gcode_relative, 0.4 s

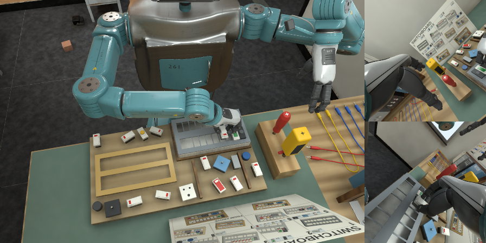R 440 97 110, 0 0 -100, -10 99 0, 17, tips 15 31 124, 20 62 125, 5 63 125. L 432 309 279, 0 0 -100, -100 0 0, 96, tips 15 12 123, 21 -106 124, 4 -106 125. Camera 842 -78 854, -51 5 -86, 9 100 0

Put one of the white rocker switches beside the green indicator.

T1 G91 G1 X1.4 Y2.0 Z-6.4 A0.4 B-0.3 C2.1 S1.2
T2 G91 G1 X0.0 Y0.1 Z0.0
